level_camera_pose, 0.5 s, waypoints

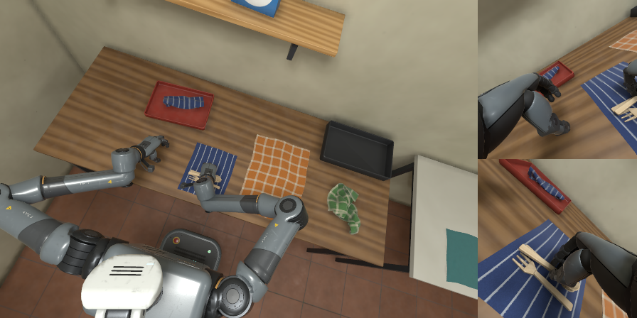R -31 1112 305, 0 100 0, 16 0 99, 6, tips 17 33 124, 24 56 125, 6 55 125, -13 42 58. L -226 1000 372, 20 98 3, -31 9 -95, 55, tips 17 -11 124, 27 -83 125, 6 -83 125, -13 -41 67. Base. Camera 1146, 11 94 33, 99 -11 0
R492778326500600500516500599006t500500500i500500500m500500500r500500500 L444750343520598503469509405055t500500500i500500500m500500500r500500500 B500500500

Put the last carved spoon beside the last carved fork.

R492780326500600500516500599000t500507498i500496499m500496498 L444750343520598503469509405056m500499499
